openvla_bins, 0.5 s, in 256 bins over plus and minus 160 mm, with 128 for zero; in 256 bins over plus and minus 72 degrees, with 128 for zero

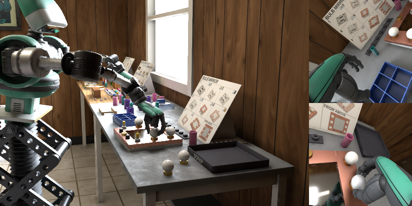R 2 122 1437, 1 98 19, 92 7 -38, 32, tips 13 21 124, 24 67 125, 5 69 125, -10 42 56, -22 42 51. L -130 -40 1847, 1 98 18, -99 -1 14, 55, tips 15 -12 124, 24 -82 126, 7 -82 125, -10 -40 66, -22 -39 60. Base. Camera 1222, -1 -98 -19

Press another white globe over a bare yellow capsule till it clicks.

128 121 127 128 128 128 44 128 128 128 128 128 128 128 128 128 128 128 128 128 128 128 128 128 128 128 128 128 146 128 128 128 128 128 128 128 128 128 128 128 128 128 128 128 128 128 128
